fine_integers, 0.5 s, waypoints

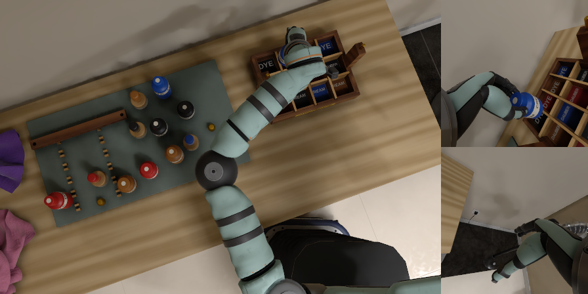R 419 -405 1052, 0 0 -100, 96 -30 0, 81, tips 13 -10 103, 18 89 104, 3 90 105. L 688 179 982, 1 5 -100, -100 0 -1, 27, tips 14 -19 104, 17 -59 105, 3 -58 105. Base. Camera 315 356 1978, 12 0 -99, 1 -100 0
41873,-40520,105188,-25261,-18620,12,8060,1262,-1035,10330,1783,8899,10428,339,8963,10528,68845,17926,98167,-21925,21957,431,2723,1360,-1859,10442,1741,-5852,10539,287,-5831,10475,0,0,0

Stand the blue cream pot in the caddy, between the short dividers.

41846,-40540,105193,-25252,-18618,-3,8060,1258,-1031,10331,1785,8896,10429,337,8961,10529,62295,7481,97148,-21534,22178,514,1226,1441,-2749,10252,1762,-5219,10362,308,-5554,10372,17,-3,-2
